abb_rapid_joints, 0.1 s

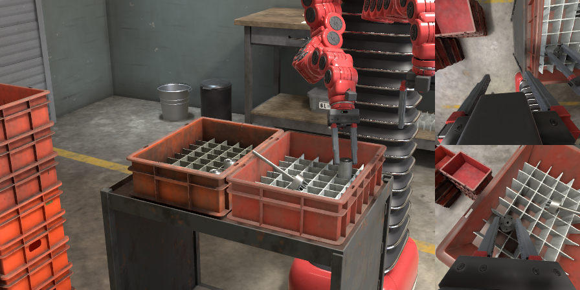R joints -57 10 29 19 -138 27 17, 669 126 902, 52 27 -81, 47 -88 0, 35. L joints -37 33 33 3 -10 -35 -32, 646 301 1017, 0 0 -100, 0 -100 0, 80. Torso joints 717. Camera 2068 532 1493, -81 -46 -36, -49 87 -2
T_ROB_R: MoveAbsJ [-57.1,10.3,28.9,19.5,-138.2,26.5,16.6], vmax, fine, tool0;
T_ROB_R: g_MoveTo 34.8;
T_ROB_L: MoveAbsJ [-36.8,33.5,33.2,2.6,-9.8,-34.7,-31.8], vmax, fine, tool0;
T_ROB_L: g_MoveTo 80.0;
Set_torso [716.6];

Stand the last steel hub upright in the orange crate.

T_ROB_R: MoveAbsJ [-55.3,11.4,29.9,20.7,-135.9,28.7,17.4], vmax, fine, tool0;
T_ROB_R: g_MoveTo 20.1;
T_ROB_L: MoveAbsJ [-36.9,33.5,33.3,2.6,-9.8,-34.7,-31.8], vmax, fine, tool0;
